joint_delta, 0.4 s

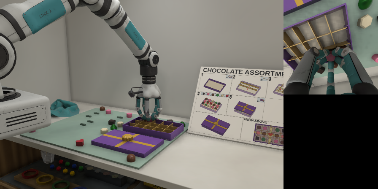R joints 0 52 79 0 48 -28, 693 -2 54, 0 0 -100, 88 47 0, 22, tips 0 -19 146, 18 -6 146, 11 15 146, -11 15 146, -18 -6 146. Torso joints 734. Base. Camera -185 -714 401, 74 64 -21, 65 -76 -1

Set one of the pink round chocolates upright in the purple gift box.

R500499500500502500502t500499500i501500500m501501500r500501500l499500500 B500500500
